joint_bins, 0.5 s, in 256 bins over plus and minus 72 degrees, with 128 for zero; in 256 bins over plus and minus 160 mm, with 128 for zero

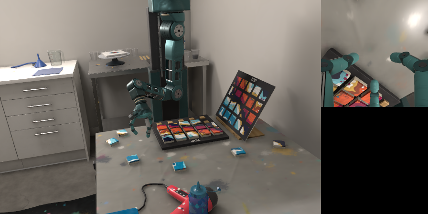R joints 65 -4 122 42 -107 114, 258 -212 73, 0 1 -100, -95 -30 0, 70, tips 0 -43 152, 38 22 152, -38 22 152. Torso joints 661. Base. Camera 1509 -319 705, -92 15 -37, 18 98 -6

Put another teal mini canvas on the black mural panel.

153 160 85 130 122 103 122 128 128 128 128 128 128 128 128 128 128 128 128 128
